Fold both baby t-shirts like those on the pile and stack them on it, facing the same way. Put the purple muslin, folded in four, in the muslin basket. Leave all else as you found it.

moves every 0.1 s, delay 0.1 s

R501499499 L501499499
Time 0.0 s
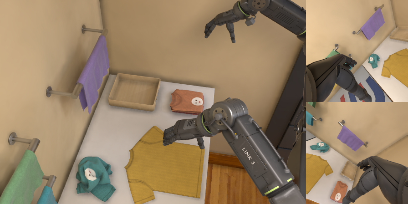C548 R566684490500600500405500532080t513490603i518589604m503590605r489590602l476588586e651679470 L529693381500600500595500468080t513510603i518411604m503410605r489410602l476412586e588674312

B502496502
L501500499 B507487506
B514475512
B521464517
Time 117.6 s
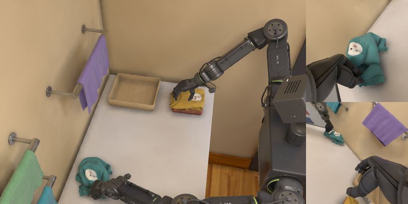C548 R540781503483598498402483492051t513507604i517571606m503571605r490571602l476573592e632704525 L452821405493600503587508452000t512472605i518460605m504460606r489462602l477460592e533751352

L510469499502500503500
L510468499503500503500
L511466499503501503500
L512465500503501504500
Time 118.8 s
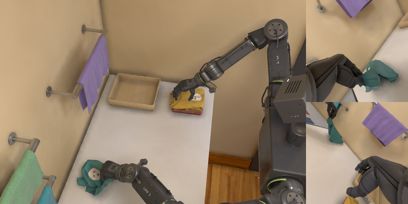C548 R540781503483598498402483492051t513507604i517571606m503571605r490571602l476573592e632704525 L464784409473595515582531452000t512472605i518460605m504460606r489462602l477460592e538729331

L521461509505502507500e507487488
L521461510505502507500
L521462510505502507500
L521462511505502507500
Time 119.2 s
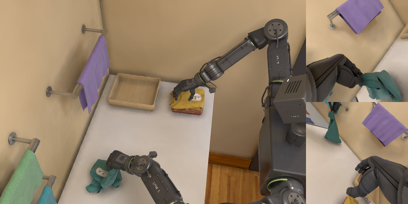C548 R540781503483598498402483492051t513507604i517571606m503571605r490571602l476573592e632704525 L471770413465591522578541453000t512471605i518460605m503460606r489462602l477460592e541725326

L520463511505502507500
L519463512505503507500
L518463513505503507500
L518464513505503507500e503490500
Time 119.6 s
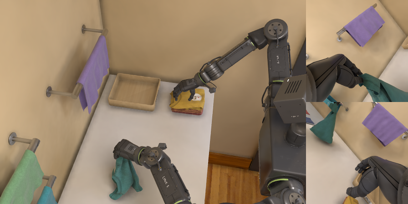C548 R540781503483598498402483492051t513507604i517571606m503571605r490571602l476573592e632704525 L478757417458586528573550453000t512471605i518460605m503460606r489462602l477460592e542722324

L518465513505503507500e503489501
L518466514505503507500
L518467514505504506500
L518467515505504506500
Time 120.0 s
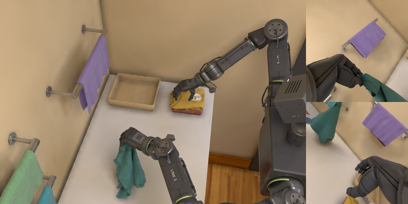C548 R540781503483598498402483492051t513507604i517571606m503571605r490571602l476573592e632704525 L483745423452581534566559454000t512471605i518460605m503460606r489462602l477460592e543719325

L517468515505503506500
L517470515505503506500
L517471515505503506500e500492507
L516472514505502506500e501490508
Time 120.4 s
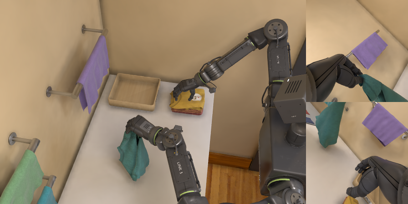C548 R540781503483598498402483492051t513507604i517571606m503571605r490571602l476573592e632704525 L489734429448575540560566455000t512471605i519459605m503460606r489462602l477460592e543716326

L515473514504502506500e500491509
L514475514504502505500e499494509
L513477513504503505500e499495509
L513479512504502504500
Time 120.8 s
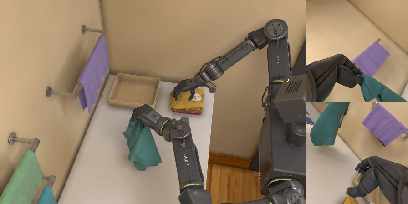C548 R540781503483598498402483492051t513507604i517571606m503571605r490571602l476573592e632704525 L494724434444570545554572457000t512471605i519459605m503460606r489462602l477460592e544713329

L512480512503502504500t505466482
L511482510503502504500
L507488506
L504494502
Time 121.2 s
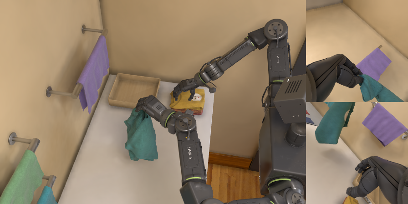C548 R540781503483598498402483492051t513507604i517571606m503571605r490571602l476573592e632704525 L497718439442565549550576458000t512471605i519459605m503460606r489462602l477460592e543712332

hold
hold
hold
hold
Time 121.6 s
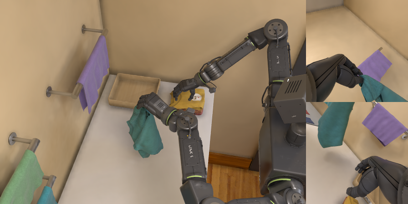C548 R540781503483598498402483492051t513507604i517571606m503571605r490571602l476573592e632704525 L498717439442564550549576458000t512471605i519459605m503460606r489462602l477460592e543712332

hold
hold
hold
L501500497
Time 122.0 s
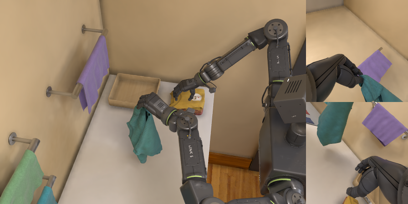C548 R540781503483598498402483492051t513507604i517571606m503571605r490571602l476573592e632704525 L498717439442564550549576458000t512471605i519459605m503460606r489462602l477460592e543712332

hold
hold
hold
hold
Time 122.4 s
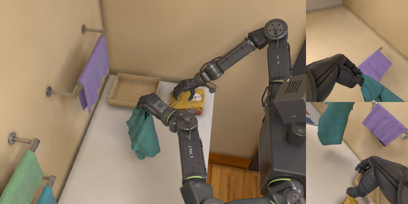C548 R540781503483598498402483492051t513507604i517571606m503571605r490571602l476573592e632704525 L498717439442564550549576458000t512471605i519459605m503460606r489462602l477460592e543712332

hold
hold
hold
hold
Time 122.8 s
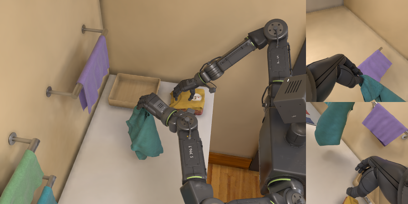C548 R540781503483598498402483492051t513507604i517571606m503571605r490571602l476573592e632704525 L498717439442564550549576458000t512471605i519459605m503460606r489462602l477460592e543712332

hold
hold
hold
hold
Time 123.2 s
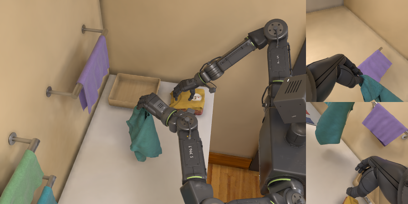C548 R540781503483598498402483492051t513507604i517571606m503571605r490571602l476573592e632704525 L498717439442564550549576458000t512471605i519459605m503460606r489462602l477460592e543712332

hold
hold
hold
hold
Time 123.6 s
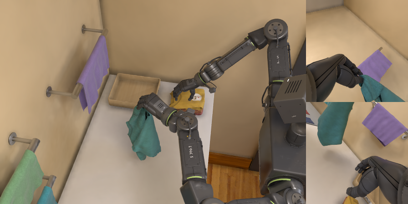C548 R540781503483598498402483492051t513507604i517571606m503571605r490571602l476573592e632704525 L498717439442564550549576458000t512471605i519459605m503460606r489462602l477460592e543712332

hold
hold
hold
hold
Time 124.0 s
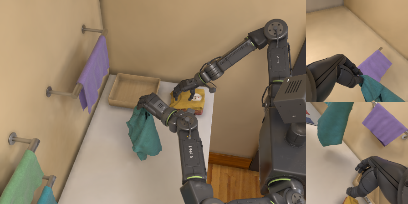C548 R540781503483598498402483492051t513507604i517571606m503571605r490571602l476573592e632704525 L498717439442564550549576458000t512471605i519459605m503460606r489462602l477460592e543712332

hold
hold
hold
hold
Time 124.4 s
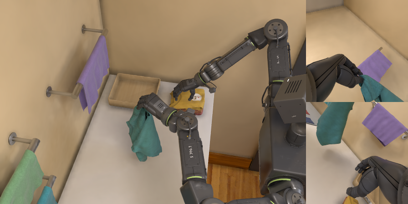C548 R540781503483598498402483492051t513507604i517571606m503571605r490571602l476573592e632704525 L498717439442564550549576458000t512471605i519459605m503460606r489462602l477460592e543712332

hold
hold
hold
hold
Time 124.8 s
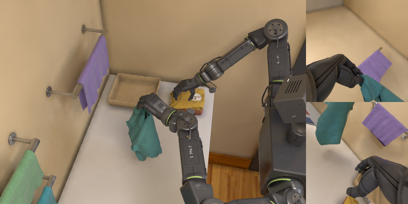C548 R540781503483598498402483492051t513507604i517571606m503571605r490571602l476573592e632704525 L498717439442564550549576458000t512471605i519459605m503460606r489462602l477460592e543712332

hold
hold
hold
hold
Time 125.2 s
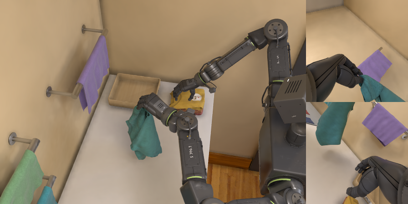C548 R540781503483598498402483492051t513507604i517571606m503571605r490571602l476573592e632704525 L498717439442564550549576458000t512471605i519459605m503460606r489462602l477460592e543712332

hold
hold
hold
hold
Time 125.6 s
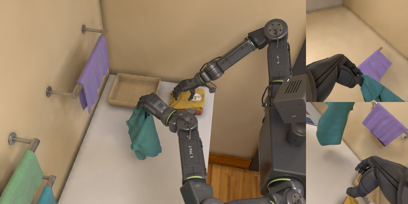C548 R540781503483598498402483492051t513507604i517571606m503571605r490571602l476573592e632704525 L498717439442564550549576458000t512471605i519459605m503460606r489462602l477460592e543712332

hold
hold
hold
hold
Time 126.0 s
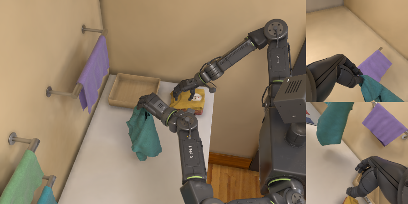C548 R540781503483598498402483492051t513507604i517571606m503571605r490571602l476573592e632704525 L498717439442564550549576458000t512471605i519459605m503460606r489462602l477460592e543712332

hold
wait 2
L503499487500498500500
L505499476500497500500
L506499467500496499500
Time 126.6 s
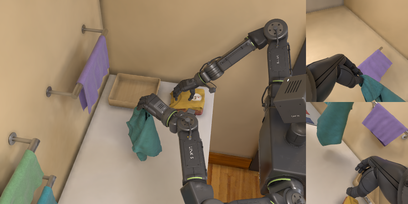C548 R540781503483598498402483492051t513507604i517571606m503571605r490571602l476573592e632704525 L498717436441565548550576459000t512471605i519459605m503460606r489462602l477460592e544712329

L507499464499495499500e513498473
L507499463499495498500e515497473
L507499463499494498500
L507499463499494498500
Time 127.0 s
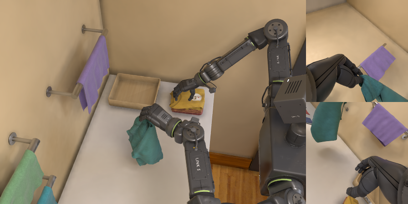C548 R540781503483598498402483492051t513507604i517571606m503571605r490571602l476573592e632704525 L500717423439566545554575462000t512471605i519459605m503460606r489462602l477460592e549712319

L507499463499494499500
L508499463499494499500
L507499464499493498500
L507500466499492498500e517500479
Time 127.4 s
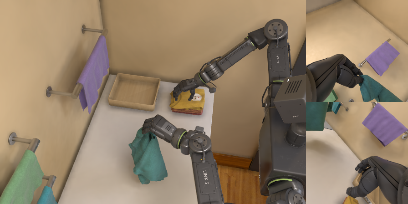C548 R540781503483598498402483492051t513507604i517571606m503571605r490571602l476573592e632704525 L503717410437567539557574465000t512471605i519459605m503460606r489462602l477460592e555714310

L507500468498492498500
L507500471498493498500
L506500473498492498500
L506500476499492498500
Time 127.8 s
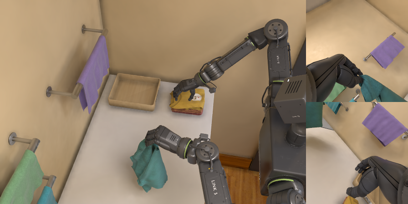C548 R540781503483598498402483492051t513507604i517571606m503571605r490571602l476573592e632704525 L505717400435569532562572469000t512471605i519459605m503460606r489462602l477460592e560714304

L506501479499493498500
L505505481499495497500
L505511483498496497500
L505517486498497497500
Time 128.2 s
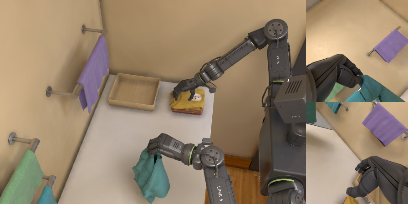C548 R540781503483598498402483492051t513507604i517571606m503571605r490571602l476573592e632704525 L506719393435571527566570473000t512471605i519459605m503460606r489462602l477460592e563716300

L504522488499498497500
L503524493499499497500
L502524499498500497500
L502522509498502496500e493500506
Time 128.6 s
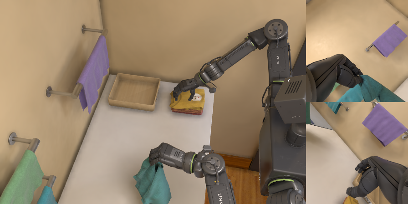C548 R540781503483598498402483492051t513507604i517571606m503571605r490571602l476573592e632704525 L507727390437574524569567473000t512471605i519459605m503460606r489462602l477460592e564719298

L502521519498504496500e488496512
L502520530498506496500e482493519
L502521538498506496500e475494528
L501522543498506496500e472493534
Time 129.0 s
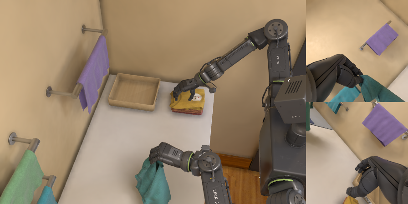C548 R540781503483598498402483492051t513507604i517571606m503571605r490571602l476573592e632704525 L507735399443578526571563467000t512471605i519459605m503460606r489462602l477460592e558718304

L501523545499506496500e472494538
L501524544498506496500
L502526542498507496500
L501528540498508496500
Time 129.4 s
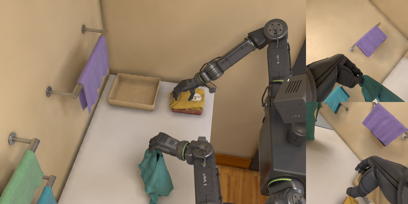C548 R540781503483598498402483492051t513507604i517571606m503571605r490571602l476573592e632704525 L507744415449581528571558461000t512471605i519459605m503460606r489462602l477460592e548716317

L500530539497510496500
L499532539497510496500e482510532
L499533539497510496500e483511533
L499535539497510495500e484513534
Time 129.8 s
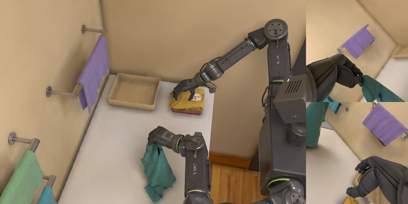C548 R540781503483598498402483492051t513507604i517571606m503571605r490571602l476573592e632704525 L507756429457585530569553450000t512471605i519459605m503460606r489462602l477460592e541720329

L498535538497510495500e485516533
L498535536497510496500e487517533
L499535535497510496500e489517532
L499534533497509496500e491517532
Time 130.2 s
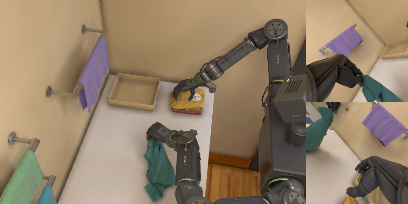C548 R540781503483598498402483492051t513507604i517571606m503571605r490571602l476573592e632704525 L506768443465589531566546440000t512471605i519459605m503460606r489462602l477460592e536725341

L499534532497509497500e493516531
L499533531497509497500
L499533530497509498500
L500532528497508498500
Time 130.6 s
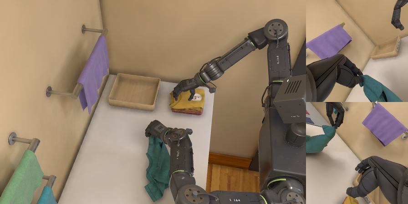C548 R540781503483598498402483492051t513507604i517571606m503571605r490571602l476573592e632704524 L506781455473591530560541432000t512471605i519459605m503460606r489462602l477460592e534730352

L499532527497508498500
L500531526497508497500
L499531525498508497500e501513530
L499529523498508498500
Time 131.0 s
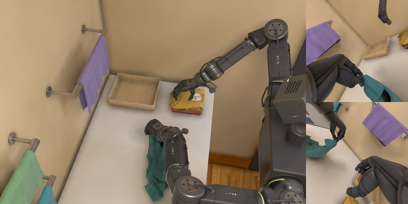C548 R540781503483598498402483492051t513507604i517571606m503571605r490571602l476573592e632704525 L505792465479593529555536424000t512471605i519459605m503460606r489462602l477460592e534736362

L499528521498508498500
L499527519497507499500
L499526518498506499500
L499524517498505499500
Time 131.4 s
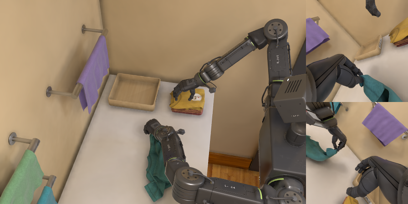C548 R540781503483598498402483492051t513507604i517571606m503571605r490571602l476573592e632704525 L505803472484595527548532419000t512471605i519459605m503460606r489462602l477460592e535740372

L499523516498504499500
L500522515498504499500e507517524
L500522513498504499500e507520522
L500521512499504500500e508518519
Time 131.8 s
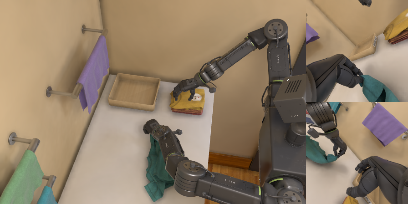C548 R540781503483598498402483492051t513507604i517571606m503571605r490571602l476573592e632704525 L505811478487596526545529415000t512471605i519459605m503460606r489462602l477460592e537745380

L500519511499504500500e509515520
L500518510499504500500e509515520
L500517509498503500500e510513521
L500516508498503499500e511512519
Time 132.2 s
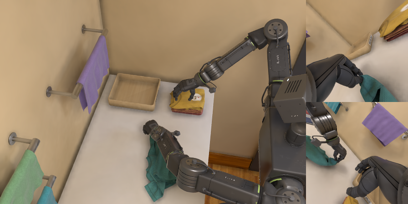C548 R540781503483598498402483492051t513507604i517571606m503571605r490571602l476573592e632704525 L504819482489596524541527413000t512471605i519459605m503460606r489462602l477460592e540750387

L500513508499503499500e511513516
L501508505500502500500e507511511
hold
hold
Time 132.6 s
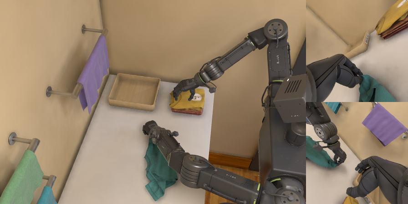C548 R540781503483598498402483492051t513507604i517571606m503571605r490571602l476573592e632704525 L504822485490597524538526411000t512471605i519459605m503460606r489462602l477460592e543753391

hold
hold
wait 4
Lt504470485i497516492m501508495r500498500l499498500
L503498498t502486494i499501498m500494499r499491501l498492501
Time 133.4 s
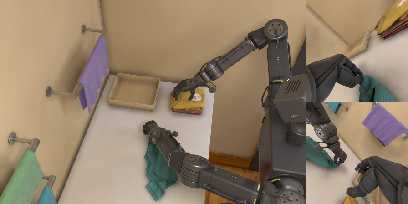C548 R540781503483598498402483492051t513507604i517571606m503571605r490571602l476573592e632704525 L504822485490597524538526411000t512471605i518459605m503460606r489461602l477460592e543753391

Lt501507499i500483501m500483500r499479501l499478501
Lt500516500i500480500m499479500r500477500l500478500
L502499498t501521501i499482499m500485499
Lt500512501i499488499m500490499r501492499l501493499
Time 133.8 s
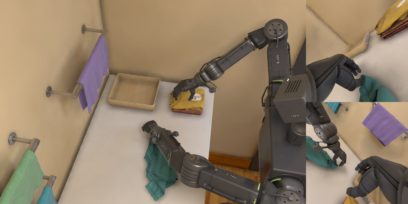C548 R540781503483598498402483492051t513507604i517571606m503571605r490571602l476573592e632704525 L504822485490597524538526411030t513482604i518440605m503440606r489438603l476437592e543753391

Lt500504500i500495500l501496499
Lm500498500
Lt500499500r500499500
hold
Le500504497
L502499499
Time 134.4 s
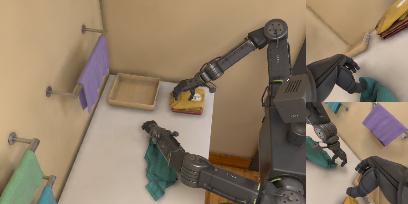C548 R540781503483598498402483492051t513507604i517571606m503571605r490571602l476573592e632704525 L504822485490597524538526411038t513486604i518435605m503435605r489435602l476433592e543753391

L503499499e500507497
L503498500e500507498
L504497501e500507500
L504495503e501505502
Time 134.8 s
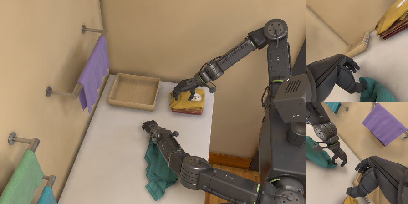C548 R540781503483598498402483492051t513507604i517571606m503571605r490571602l476573592e632704525 L505822485490597524538526411038t513486604i518435605m503435605r489435602l476433592e542755390

L505492504e501503502
L505490504e501500501
L505486501500499500500e498497498
L505481496498499499500e495494492
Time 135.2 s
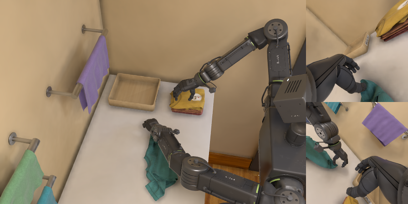C548 R540781503483598498402483492051t513507604i517571606m503571605r490571602l476573592e632704525 L506820487490597524538526411038t513486604i518435605m503435605r489435602l476433592e542755390

L505476489497498499500e491492483
L505471482497498498500e487492477
L505466476497498498500e486493469
L506463470497498498500e485492466
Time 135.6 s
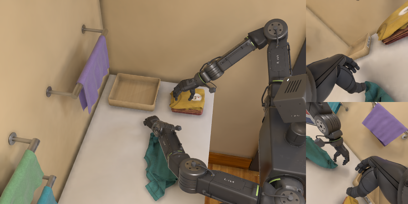C548 R540781503483598498402483492051t513507604i517571606m503571605r490571602l476573592e632704525 L507811483491597520541522411038t513486604i518435605m503435605r489435602l476433592e538752382

L506463466496498498500e487487464
L506465464496498498500e489482464
L505469463496498498500e491478467
L504475463496498498500
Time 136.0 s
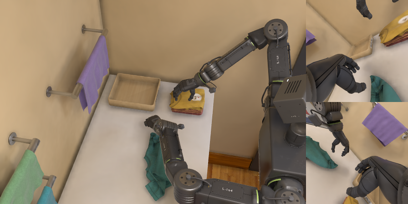C548 R540781503483598498402483492051t513507604i517571606m503571605r490571602l476573592e632704525 L509799472492598516544518412038t513486604i518435605m503435605r489435602l476433592e534746369

L503482463496498498500
L503488464497498498500
L502492464497498498500
L501494464497498498500
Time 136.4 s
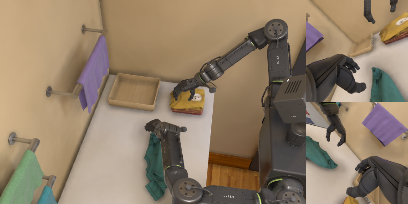C548 R540781503483598498402483492051t513507604i517571606m503571605r490571602l476573592e632704524 L510793459493599512546514413038t513486604i518435605m503435605r489435602l476433592e533741358

L500494463497497498500
L500495462497497498500
L500495461497498498500e503490468
L500496460497498497500
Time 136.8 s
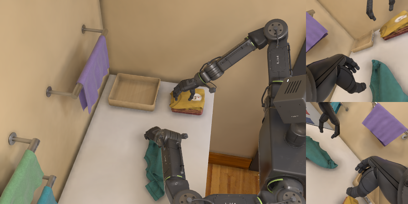C548 R540781503483598498402483492051t513507604i517571606m503571605r490571602l476573592e632704524 L510791447494599509550511414038t513486604i518435605m503435605r489435602l476433592e533739347

L499496459497498497500
L498496458497498498500
L498497457497497498500
L497498456497497498500
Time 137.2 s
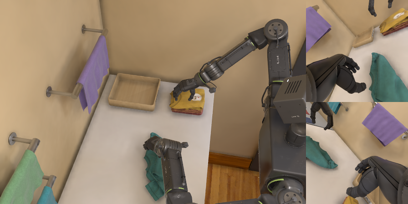C548 R540781503483598498402483492051t513507604i517571606m503571605r490571602l476573592e632704524 L509789432496600506552507415038t513486604i518435605m503435605r489435602l476433592e536737334

L497498455497498498500
L496498454497498498500e513496466
L496498453497498498500e515495466
L495499452497497498500e517497465
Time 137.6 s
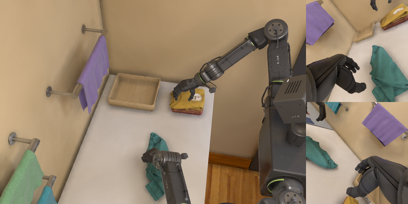C548 R540781503483598498402483492051t513507604i517571606m503571605r490571602l476573592e632704525 L508788417498600503555503416038t513486604i518435605m503435605r489435602l476433592e541736322

L497500460e514500474
L498500476
L500500490499500499500
hold
